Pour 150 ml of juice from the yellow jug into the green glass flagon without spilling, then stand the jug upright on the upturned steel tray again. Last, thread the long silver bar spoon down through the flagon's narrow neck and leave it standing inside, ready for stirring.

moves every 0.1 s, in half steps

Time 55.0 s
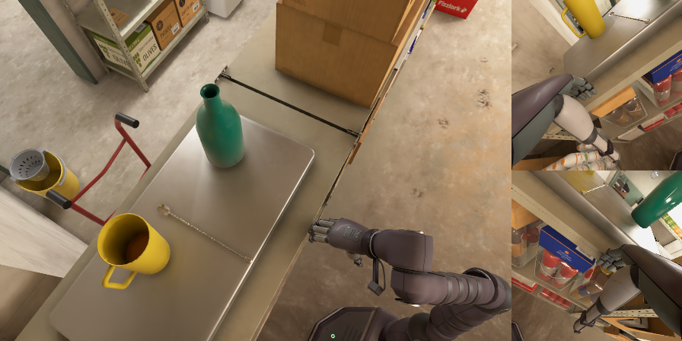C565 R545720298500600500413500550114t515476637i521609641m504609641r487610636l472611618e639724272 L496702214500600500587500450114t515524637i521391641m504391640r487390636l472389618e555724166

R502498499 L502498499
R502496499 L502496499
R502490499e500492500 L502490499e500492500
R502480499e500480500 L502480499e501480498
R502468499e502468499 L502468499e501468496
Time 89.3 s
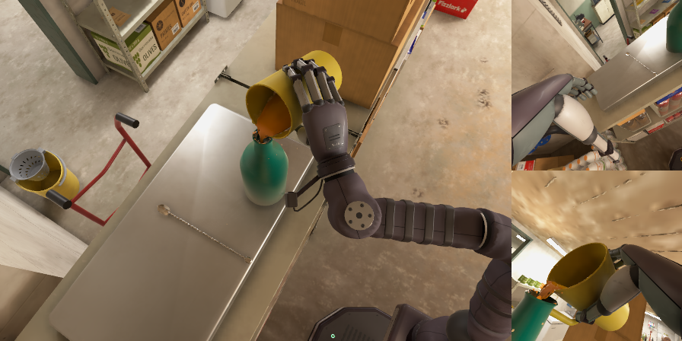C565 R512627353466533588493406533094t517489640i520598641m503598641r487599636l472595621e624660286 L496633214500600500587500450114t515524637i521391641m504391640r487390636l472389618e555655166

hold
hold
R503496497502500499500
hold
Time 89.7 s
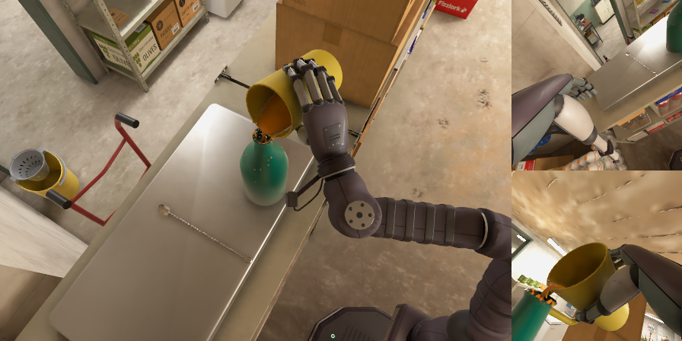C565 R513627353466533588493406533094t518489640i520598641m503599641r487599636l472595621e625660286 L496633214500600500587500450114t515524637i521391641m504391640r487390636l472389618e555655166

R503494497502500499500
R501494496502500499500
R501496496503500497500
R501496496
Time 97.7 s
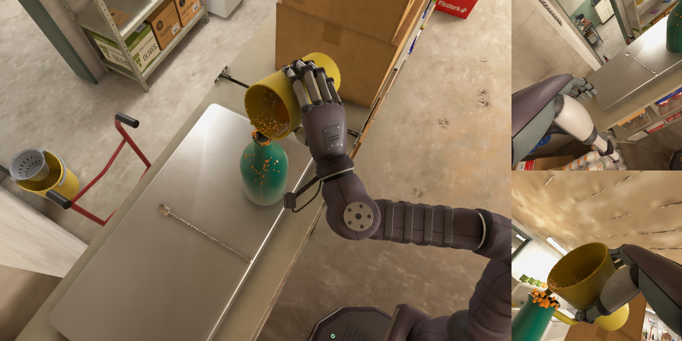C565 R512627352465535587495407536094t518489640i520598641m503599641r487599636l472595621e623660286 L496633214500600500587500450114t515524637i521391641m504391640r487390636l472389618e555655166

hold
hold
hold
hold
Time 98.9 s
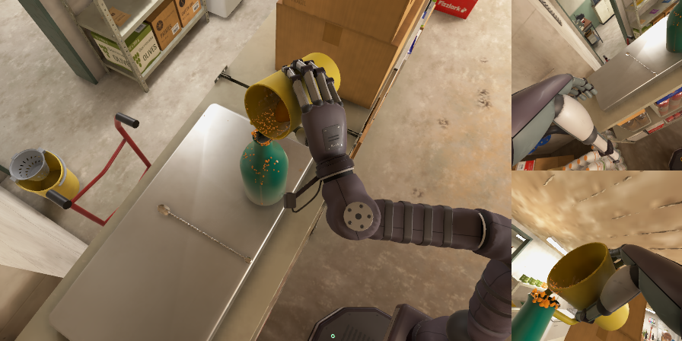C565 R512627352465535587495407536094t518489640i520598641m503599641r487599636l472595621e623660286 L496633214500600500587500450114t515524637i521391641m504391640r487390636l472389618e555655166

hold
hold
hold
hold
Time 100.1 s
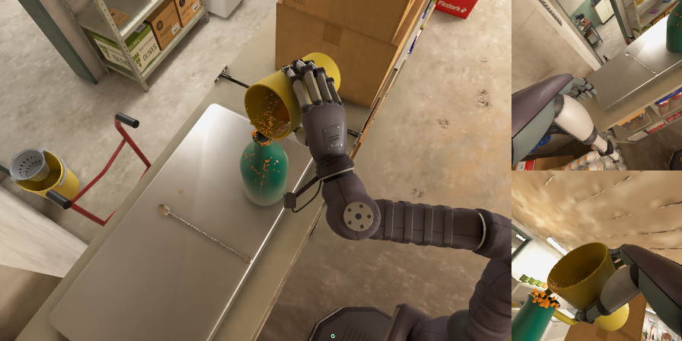C565 R512627352465535587495407536094t518489640i520598641m503599641r487599636l472595621e623660286 L496633214500600500587500450114t515524637i521391641m504391640r487390636l472389618e555655166

hold
hold
R502496499499500502500
R508496502497500503500
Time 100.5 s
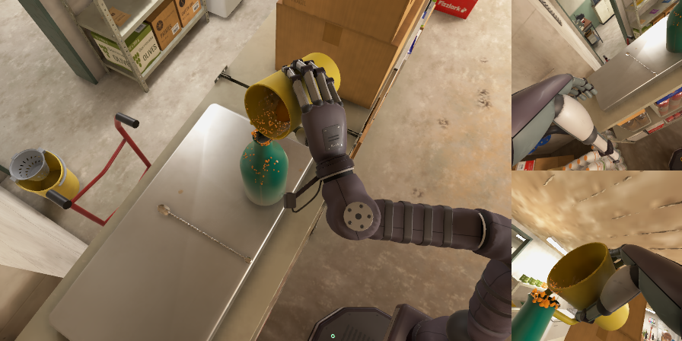C565 R512627352465535587495407536094t518489640i520598641m503599641r487599636l472595621e623660286 L496633214500600500587500450114t515524637i521391641m504391640r487390636l472389618e555655166

R516498511494500507500
R529498523488500511500
R540498533483500516500
R554496537475500522500
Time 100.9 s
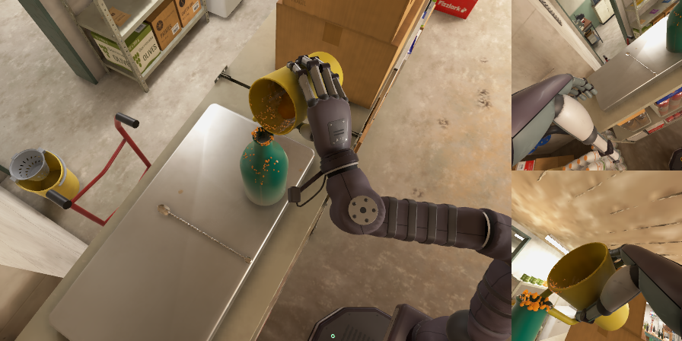C565 R515627355463538585500409540094t518489640i520598641m503599641r487599636l472595621e625659285 L496633214500600500587500450114t515524637i521391641m504391640r487390636l472389618e555655166

R565496532472498525500
R579492503467494528500
R587490468467490528500
R586486423465484527500
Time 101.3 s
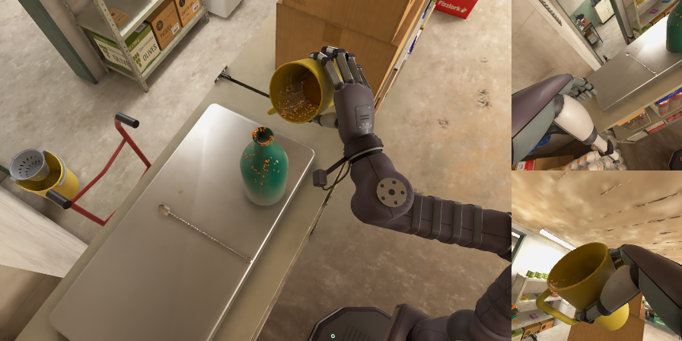C565 R524627357455545577511417555094t518489640i520598641m503599641r487599636l472595621e634657279 L496633214500600500587500450114t515524637i521391641m504391640r487390636l472389618e555655166

R577488391467480526500
R548494368468478522500
R517502359470476518500
R489508357473476515500
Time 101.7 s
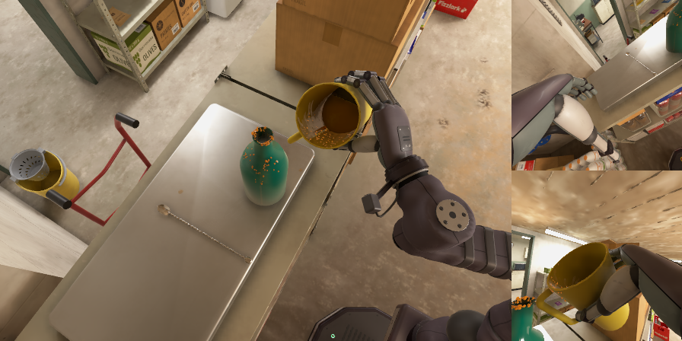C565 R533626342443550565514428568094t517489640i520598641m503599641r487599636l472595621e647654266 L496633214500600500587500450114t515524637i521391641m504391640r487390636l472389618e555655166

R467512359475474513500
R454516363475474513500
R444522366476474511500
R431530377474472511500
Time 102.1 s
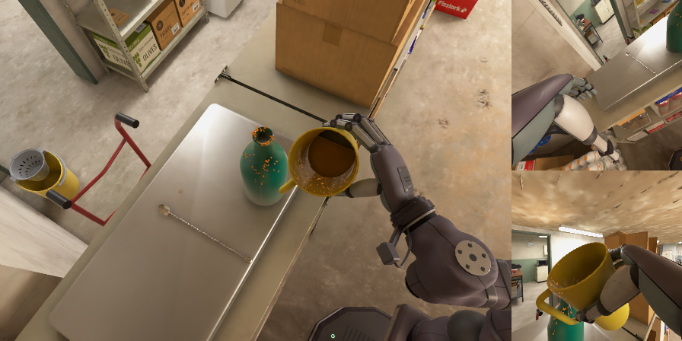C565 R527629320431553549509439579094t517489640i520598641m503599641r487599636l472595621e649655264 L496633214500600500587500450114t515524637i521391641m504391640r487390636l472389618e555655166

R419538388472472510500
R406546403470472510500
R396552416470474510500
R387558431468474509500
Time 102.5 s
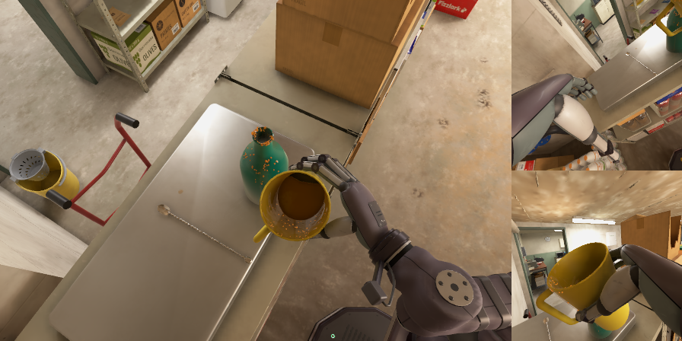C565 R512636301421555529499453588094t517489641i520598641m503599641r487599636l472595621e643654269 L496633214500600500587500450114t515524637i521391641m504391640r487390636l472389618e555655166

R381564443469474507500
R376564454470474508500
R373566464471476506500
R373564472473478506500e397524559
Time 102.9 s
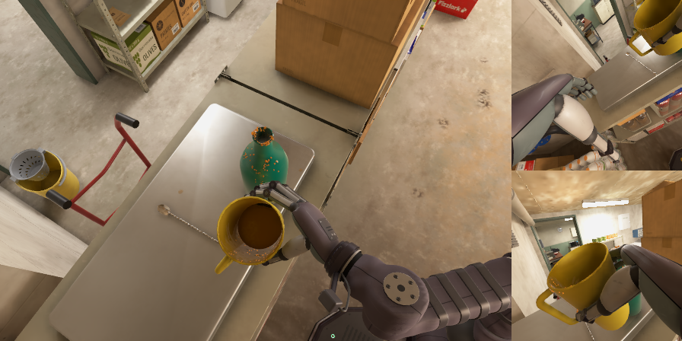C565 R492646292417555509489468594094t517490641i520598641m503599641r487599636l472595621e630656277 L496633214500600500587500450114t515524637i521391641m504391640r487390636l472389618e555655166

R373562478475478505500e393532558
R374560487477480506500
R375556494480480504500
R373554499480482502500
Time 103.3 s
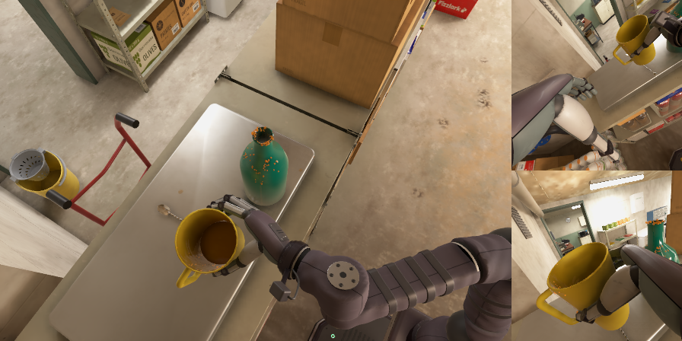C565 R472656289416553493479480596094t517490641i520599641m503599641r487599636l472595621e614661285 L496633214500600500587500450114t515524637i521391641m504391640r487390636l472389618e555655166

R374554504481482501500
R372554509483484501500
R374552510483484501500
R378550511485484502500
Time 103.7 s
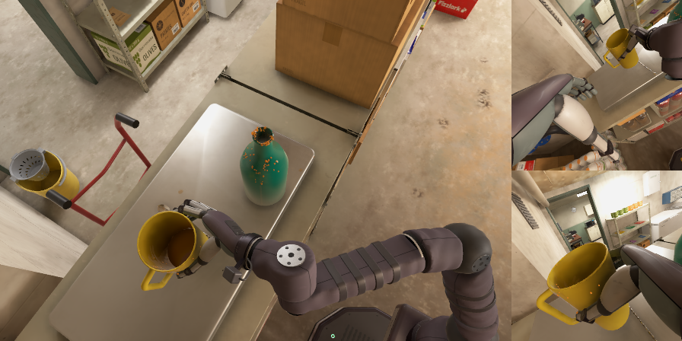C565 R452664290417552480470489595094t517490641i520599641m503599641r487600636l472595621e595669289 L496633214500600500587500450114t515524637i521391641m504391640r487390636l472389618e555655166

R384548509485486502500e385574501
R405550509489488503500e404566500
R427554507491492502500
R453552505
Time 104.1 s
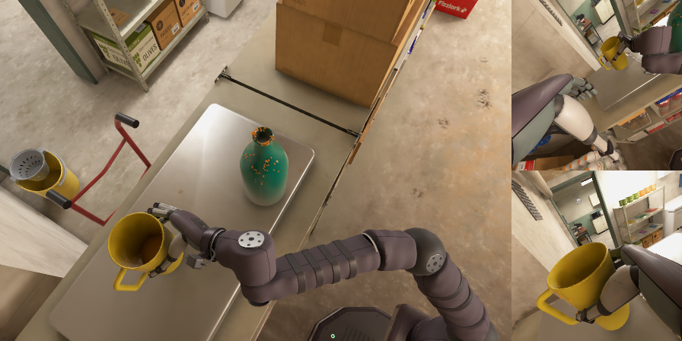C565 R436672291419550470463495593094t517490641i520599641m503599641r487600636l472595621e580679289 L496633214500600500587500450114t515524637i521391641m504391640r487390636l472389618e555655165

R474548503
R489538503
R498528501
R500518500
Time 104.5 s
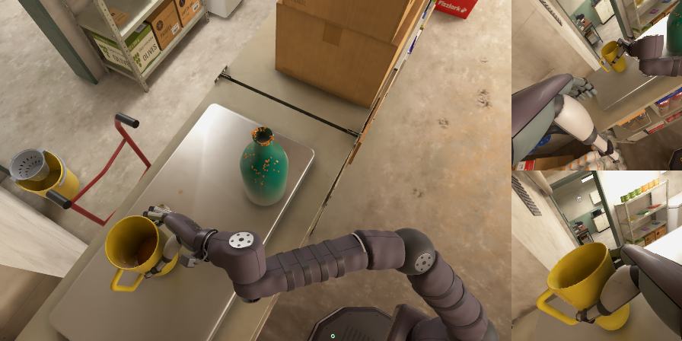C565 R432679291419550469463496593094t517490641i520599641m503599641r487600636l472595621e578682290 L496633214500600500587500450114t515524637i521391641m504391640r487390636l472389618e555655165

Rt501544499m501485498
hold
hold
R504498499
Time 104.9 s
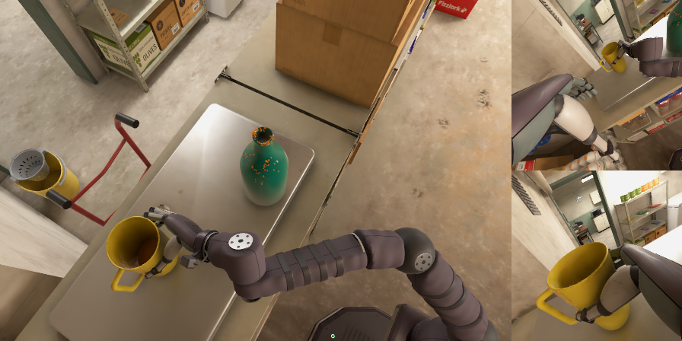C565 R432680291419549469463496593094t517490641i520599641m504599641r487600636l472595621e578682291 L496633214500600500587500450114t515524637i521391641m504391640r487390636l472389618e555655166

hold
Rt500522502i500486501m500492500r501497500
Rt499500500i500499500m500499500r500500501
R502498499t500498500i500502500m500502500r500502500l500502500
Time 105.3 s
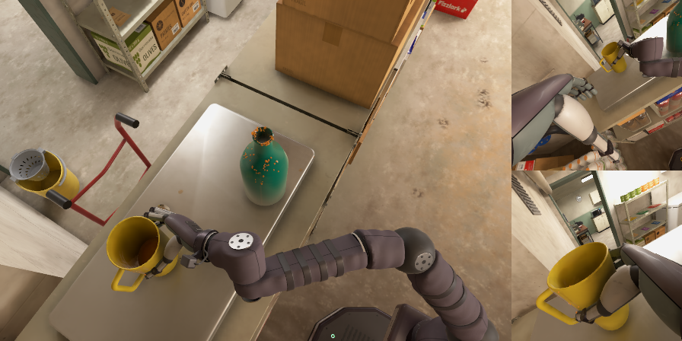C565 R432680291419549469463496593096t517489640i520599641m503600641r487600636l472595621e578682291 L496633214500600500587500450114t515524637i521391641m504391640r487390636l472389618e555655166

Rt500497501i500504500m500504500r500504500l500504500
Rt500491498i500510500m500510499r500510499l500511499
Rt499481492i500518495m500519494r501516495l499520493
Rt498481490i501515494m501515494r501512496
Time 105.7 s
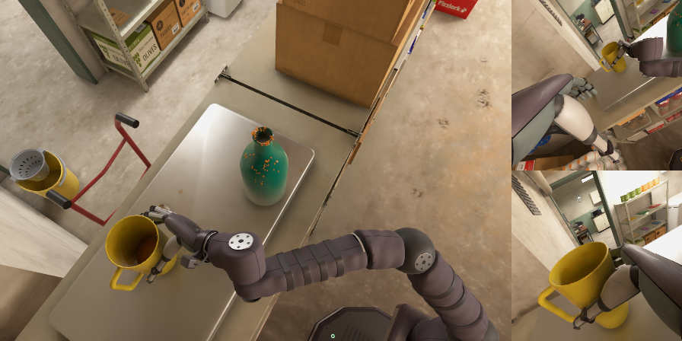C565 R432680291419549469463496593114t517476637i520612639m503612639r487611635l472609619e578682291 L496633214500600500587500450114t515524637i521391641m504391640r487390636l472389618e555655166

Rt498490495i501506497m501505497l499509495
Rt500499500i500499500
hold
Rt501502501m500499501
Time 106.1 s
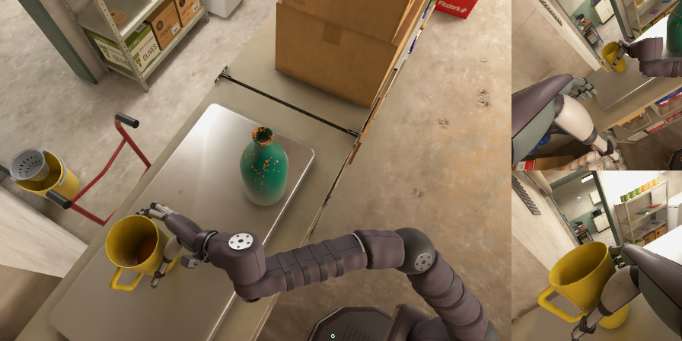C565 R432680291419549469463496593114t516467633i521617636m504618636r487617632l471618614e578682291 L496633214500600500587500450114t515524637i521391641m504391640r487390636l472389618e555655166

Rt499501500i500499500
hold
hold
R506492500t500498499i500502499m500501499r500502498l500502499
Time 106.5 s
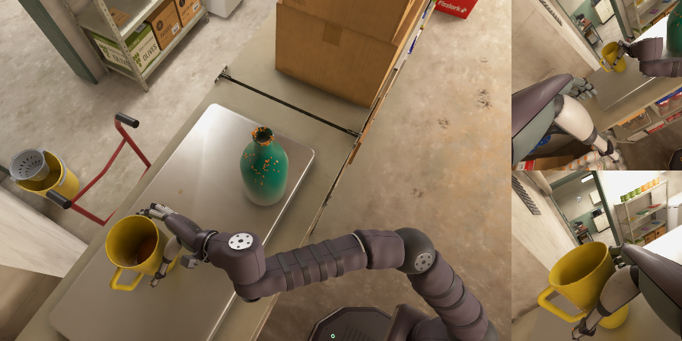C565 R432680291419549469463496593114t515468634i521616636m504617637r487617632l471618614e578682291 L496633214500600500587500450114t515524637i521391641m504391640r487390636l472389618e555655166

R508482500500502500500
R514464502499504498500r500501499
R518444503499506498500
R525424508499510496500
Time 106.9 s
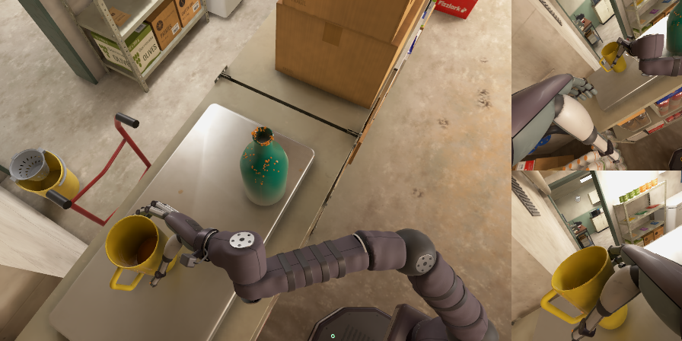C565 R433676291419550470464497593114t515467633i521618635m504618636r487619631l471620613e578681289 L496633214500600500587500450114t515524637i521391641m504391640r487390636l472389618e555655166

R531412509500512494500
R534404510498514491500
R534404510498514491500
R531416507498512493500
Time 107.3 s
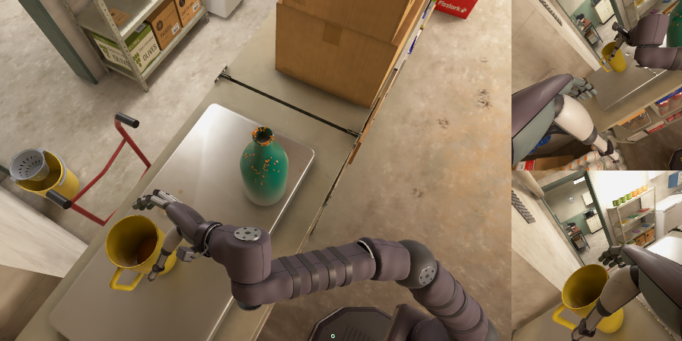C565 R438663293419553475470499595114t515467633i521618635m504618636r487619631l471620613e575679282 L496633214500600500587500450114t515524637i521391641m504391640r487390636l472389618e555655166

R525436506499508496500
R518458503499506498500
R511476503501504498500
hold
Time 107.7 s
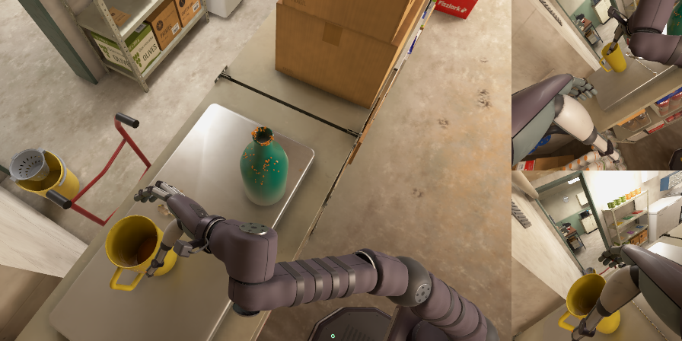C565 R440655294419554478474500597114t515467633i521618635m504618636r487619631l471620613e571680274 L496633214500600500587500450114t515524637i521391641m504391640r487390636l472389618e555655166

hold
hold
hold
hold
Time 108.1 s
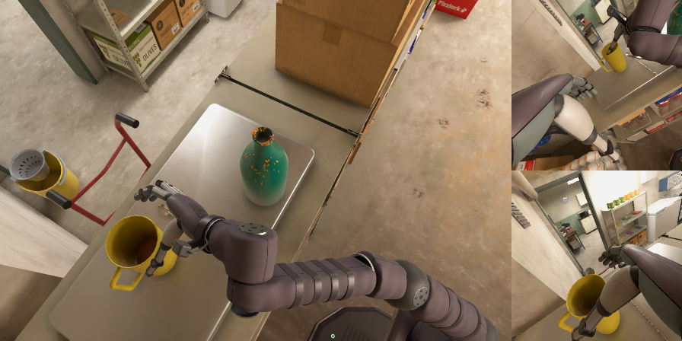C565 R440654294419555479474500597114t515467633i521618635m504618636r487619631l471620613e570680273 L496633214500600500587500450114t515524637i521391641m504391640r487390636l472389618e555655166

hold
hold
R506498502
hold
